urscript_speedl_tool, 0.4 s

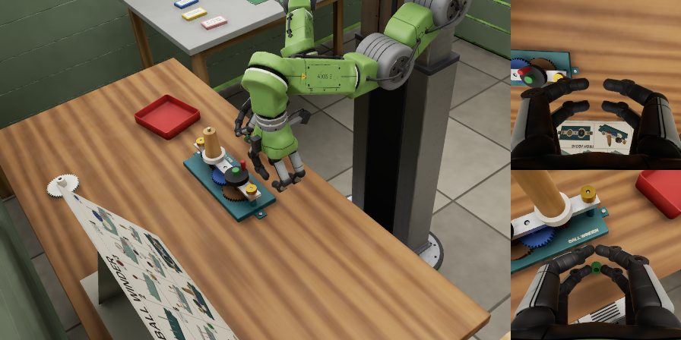R -116 876 1121, -62 78 -12, -20 0 98, 0, tips 18 -9 144, 18 7 143, -18 15 146, -18 -14 146. L -31 781 835, 0 100 0, 58 0 -81, 18, tips 18 17 131, 18 -17 130, -18 -17 130, -18 17 130. Base. Camera 1780, -7 67 74, 100 10 0

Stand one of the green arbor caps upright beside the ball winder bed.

speedl(in_tool([-0.005, 0.001, -0.012, 0.01, 0.69, -0.02]), a=5) # right
rq_move(254) # right
set_thumb([0.000, 0.000, 0.000]) # right
set_index([0.000, 0.000, 0.000]) # right
set_middle([0.000, 0.000, 0.000]) # right
set_ring([0.000, 0.000, 0.000]) # right
speedl(in_tool([0.000, 0.000, 0.000, 0.00, 0.00, 0.00]), a=5) # left
rq_move(220) # left
set_thumb([0.000, 0.000, 0.000]) # left
set_index([0.000, 0.000, 0.000]) # left
set_middle([0.000, 0.000, 0.000]) # left
set_ring([0.000, 0.000, 0.000]) # left
set_base([0.000, 0.000, 0.000])
